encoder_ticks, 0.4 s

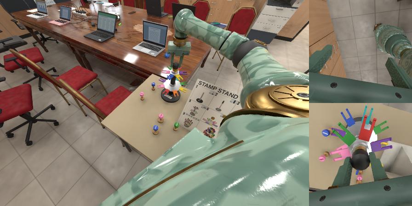R joints 71 64 -58 79 120 -121 -83, 487 -480 1049, 0 0 -100, -69 -73 0, 35. L joints 120 2 56 113 1 135 0, 170 503 1313, 0 0 -100, 0 -100 0, 110. Torso joints 393. Base. Head -37 53. Camera 108 -44 1423, 49 -36 -79, -60 -80 0
2855,2775,1384,2950,3408,668,1099,35,3415,2072,2683,3337,2063,3588,2052,110,393,0,0,2048,1632,2647

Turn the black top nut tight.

2896,2786,1319,2947,3409,707,1640,29,3415,2069,2682,3338,2061,3588,2052,110,393,0,0,2048,1633,2647
